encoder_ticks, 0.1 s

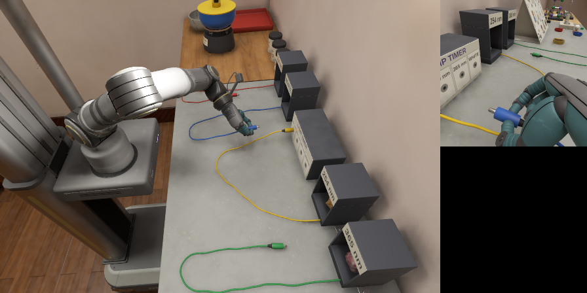R joints -143 -51 -107 119 76 -91 5, 508 34 64, 65 -2 -76, -3 -100 0, 2, tips 15 26 91, 16 45 92, 6 36 54. Torso joints 524. Base. Camera 409 -506 631, -1 65 -76, 100 -6 -6
424,1464,830,3403,2912,1009,2110,2,15,26,91,16,45,92,6,36,54,524,0,0,2048

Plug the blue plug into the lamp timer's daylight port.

530,1473,826,3380,2883,1093,2014,0,17,44,80,20,27,78,6,37,53,524,0,0,2048
